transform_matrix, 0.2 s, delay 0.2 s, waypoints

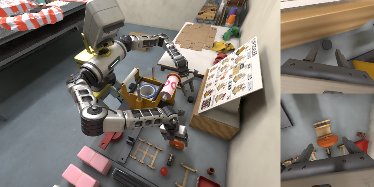R 569 -187 75, 28 0 -96, 96 0 28, 96. L 548 182 61, 51 -30 -81, -50 -87 1, 56. Base. Camera 565 -502 749, -34 58 -74, 89 46 -5
right matrix: -0.004 0.960 0.279 0.569 1.000 0.003 0.005 -0.187 0.004 0.279 -0.960 0.075; gripper: 0.096
left matrix: 0.705 -0.496 0.506 0.548 -0.399 -0.868 -0.295 0.182 0.586 0.006 -0.810 0.061; gripper: 0.056
base: 0.000 0.000 0.000

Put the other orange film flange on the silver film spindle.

right matrix: -0.009 0.957 0.290 0.578 1.000 0.006 0.012 -0.187 0.009 0.290 -0.957 0.044
left matrix: 0.708 -0.490 0.508 0.548 -0.398 -0.872 -0.287 0.182 0.584 0.001 -0.812 0.060
